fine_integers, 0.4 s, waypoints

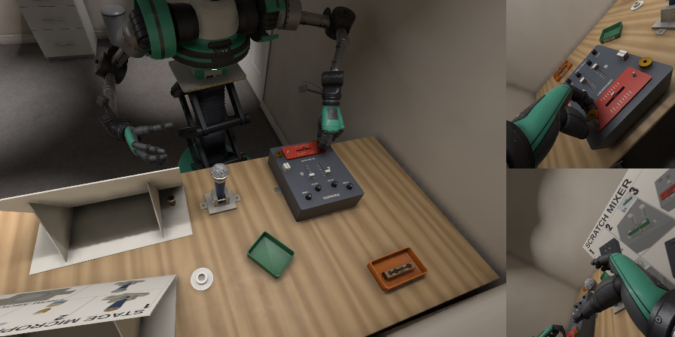R 393 -299 213, 45 88 16, 89 -46 0, 96, tips 15 -12 123, 21 106 124, 4 106 125, -13 107 122, -28 104 102. L 514 210 101, 1 0 -100, -91 42 0, 17, tips 16 -31 124, 24 -63 125, 6 -62 125, -10 -42 56, -22 -42 51. Base. Camera 979 -385 744, -54 37 -76, 48 87 8
39332,-29902,21260,-13999,-8575,-16526,9600,1493,-1202,12307,2112,10563,12425,394,10632,12533,-1255,10667,12163,-2812,10436,10223,51405,21026,10064,-16839,26442,-2,1663,1575,-3133,12398,2388,-6342,12549,619,-6250,12505,-1044,-4226,5607,-2194,-4166,5082,0,0,0

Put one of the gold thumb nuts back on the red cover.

39299,-29904,21266,-13996,-8573,-16531,9600,1492,-1200,12307,2113,10562,12425,393,10631,12533,-1256,10666,12164,-2813,10435,10223,51502,21201,10064,-7458,30404,-37,264,1688,-4734,11883,2281,-5422,12222,601,-5580,12211,-1066,-4247,5583,-2154,-4165,5075,-14,0,14
